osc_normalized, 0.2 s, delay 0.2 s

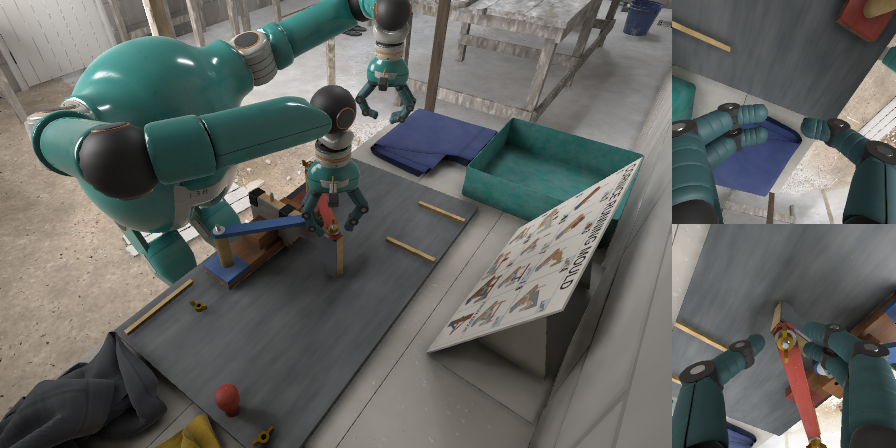R 515 -10 152, 0 -1 -100, -78 -63 1, 37, tips 0 -28 145, 12 27 147, -12 27 147. L 428 305 204, 0 -1 -100, -94 -35 1, 28, tips 0 24 129, 12 -22 131, -12 -22 131. Base. Camera 871 -473 686, -45 59 -67, 81 59 -2

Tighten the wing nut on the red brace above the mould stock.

[-0.009, 0.016, 0.000, 0.013, -0.003, 0.014, 0.47, 0.000, 0.025, 0.002, 0.000, -0.027, -0.001, 0.000, -0.027, 0.001, 0.000, 0.000, 0.000, 0.000, 0.000, 0.000, 0.54, 0.000, 0.000, 0.000, 0.000, 0.000, 0.000, 0.000, 0.000, 0.000, 0.000, 0.000, 0.000]
